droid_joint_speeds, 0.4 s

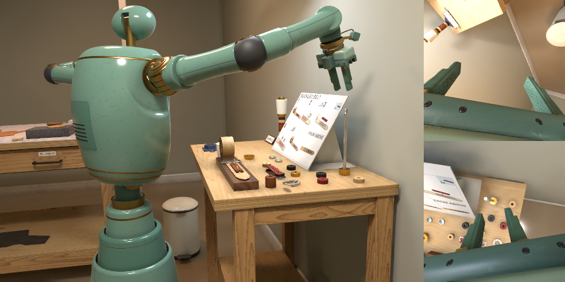R joints 137 79 -113 74 -122 105 -30, 479 -614 1164, 36 -6 -93, -16 -99 1, 36. L joints 86 121 -62 142 114 -56 -119, 354 398 1165, 73 -18 -66, -16 89 -42, 110. Torso joints 340. Base. Camera -556 -1213 1201, 62 76 -17, 77 -64 -4

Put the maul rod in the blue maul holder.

[-0.20, -0.07, 0.00, -0.13, 0.15, -0.24, 0.08, 0.68, 0.00, 0.01, 0.00, 0.00, 0.00, 0.00, -0.01, 0.00, 0.000, 0.000, 0.000, 0.000]
